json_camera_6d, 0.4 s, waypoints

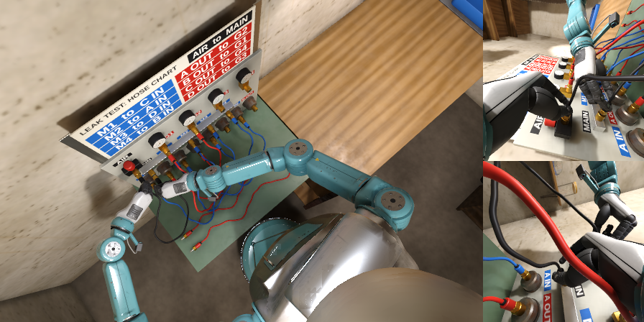R -284 88 1075, -63 -11 77, -75 36 -56, 12, tips 15 28 124, 15 66 126, 6 44 74. L -316 81 978, -16 -54 83, -68 67 30, 0, tips 15 -39 124, 17 -56 126, 7 -45 63. Base. Camera 2104, 0 -25 -97
{"right": {"position": [-0.284, 0.088, 1.075], "rotation": [0.218, 0.927, 0.307, -0.749, 0.360, -0.556], "gripper": 0.012, "thumb": [0.015, 0.028, 0.124], "index": [0.015, 0.066, 0.126], "middle": [0.006, 0.044, 0.074]}, "left": {"position": [-0.316, 0.081, 0.978], "rotation": [0.715, 0.512, 0.476, -0.679, 0.669, 0.302], "gripper": 0.000, "thumb": [0.015, -0.039, 0.124], "index": [0.017, -0.056, 0.126], "middle": [0.007, -0.045, 0.063]}, "base": [0.000, 0.000, 0.000]}

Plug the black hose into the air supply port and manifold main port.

{"right": {"position": [-0.283, 0.088, 1.076], "rotation": [0.230, 0.889, 0.395, -0.688, 0.436, -0.580], "gripper": 0.006, "thumb": [0.015, 0.032, 0.124], "index": [0.015, 0.060, 0.125], "middle": [0.006, 0.044, 0.074]}, "left": {"position": [-0.312, 0.085, 0.978], "rotation": [0.711, 0.496, 0.498, -0.676, 0.677, 0.291], "gripper": 0.000, "thumb": [0.018, -0.063, 0.113], "index": [0.020, -0.032, 0.114], "middle": [0.007, -0.045, 0.065]}, "base": [0.000, 0.000, 0.000]}
